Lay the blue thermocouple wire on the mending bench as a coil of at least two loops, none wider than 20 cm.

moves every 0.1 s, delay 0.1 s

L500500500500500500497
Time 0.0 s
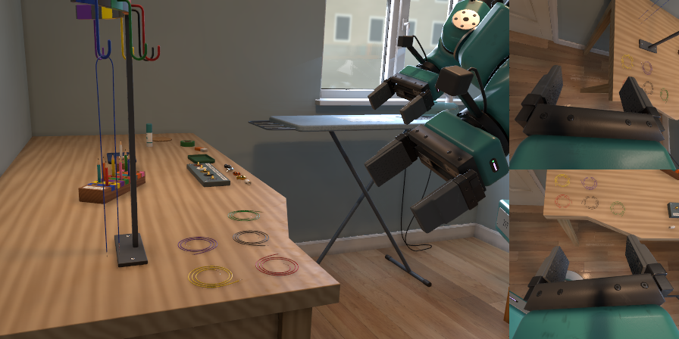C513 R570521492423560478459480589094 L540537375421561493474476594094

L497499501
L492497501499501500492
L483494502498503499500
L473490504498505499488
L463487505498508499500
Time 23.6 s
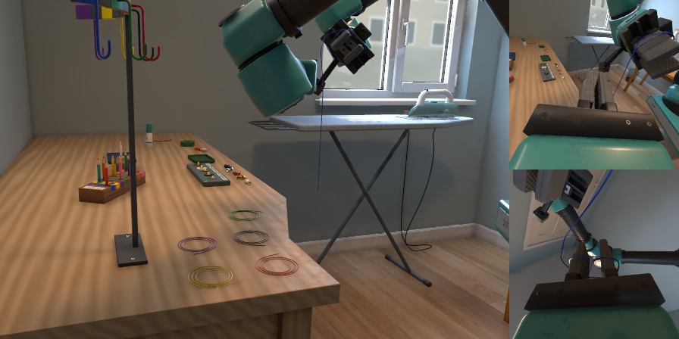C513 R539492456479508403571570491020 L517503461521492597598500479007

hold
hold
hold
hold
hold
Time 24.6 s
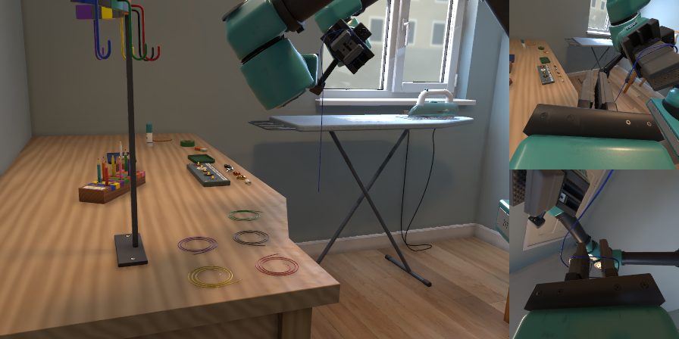C513 R539492456479508403571570491020 L518500467521491597598500479007

L531527510
L538529501500501500500
L544522495501501500500
L548510493
L550499492501500500500
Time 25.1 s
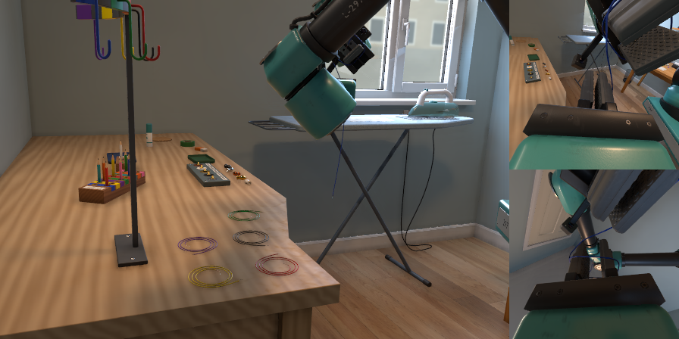C513 R539492456479508403571570491020 L538511469522490597597500478007

L547484492
L541474492500499500500
L533464492
L523456492
L510451494500500500500
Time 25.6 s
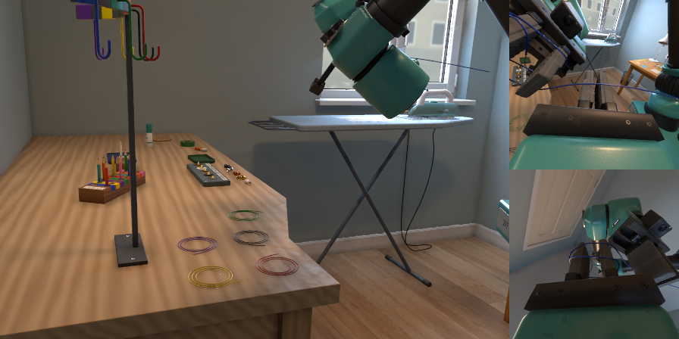C513 R539492456479508402571570491020 L560499465520490597598500479007

L496451496500499500500
L483453499499499500500
L472459502
L462469506
L455480508499500500500
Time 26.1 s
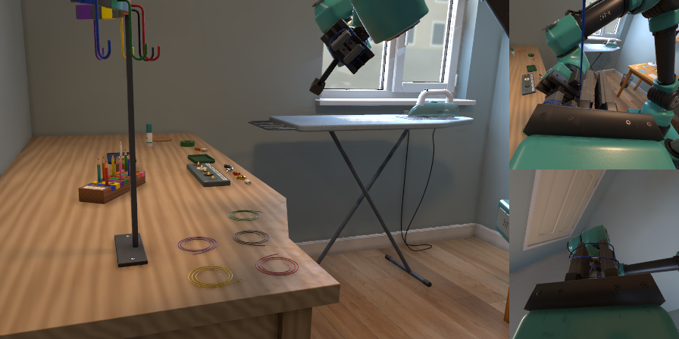C513 R539492456479508403571570491020 L553474465519491598598500480007

L453494510
L452507512499500500500
L457522512500501500500
L464533511
L476543509500501500500
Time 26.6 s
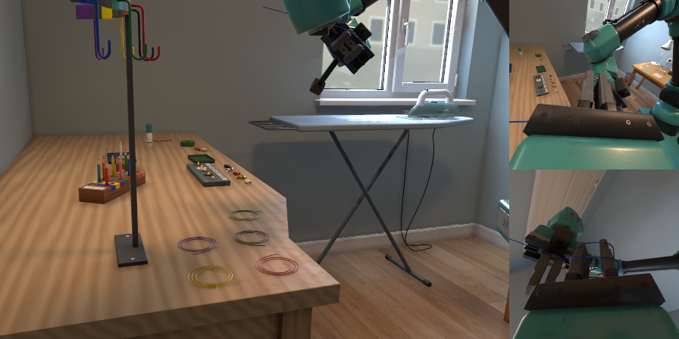C513 R539492456479508403571570491020 L530475470521493598598499479007

L488548507
L503549504501500500500
L516547501
L529539497501500500500
L539530494501501500500
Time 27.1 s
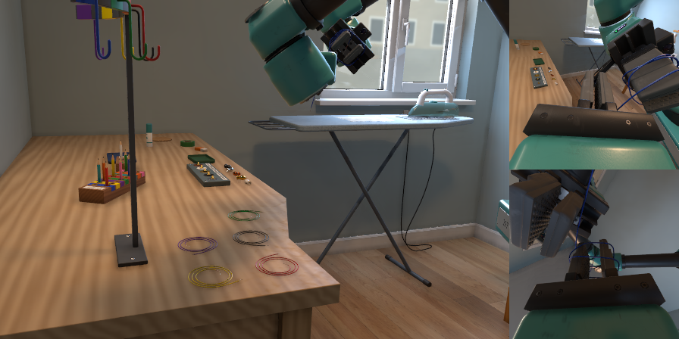C513 R539492456479508403571570491020 L527500473522492597598500478007

L545515491501500500500
L547502490
L546487489501500500500
L540474489501500499500
L529461490500499500500
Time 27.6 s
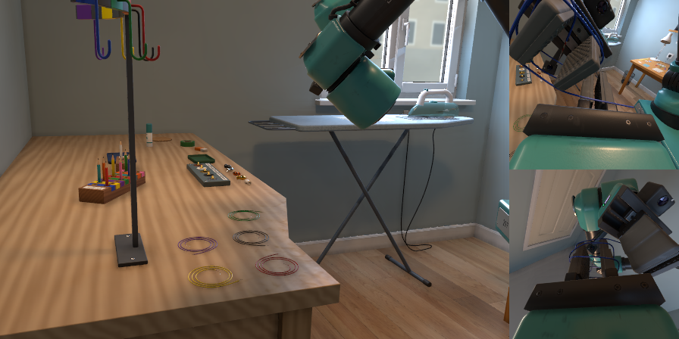C513 R539492456479508403571570491020 L553504468521489597598500479007

L518455492
L505457494499500500500
L495463497
L493474499
L494484500500499500500
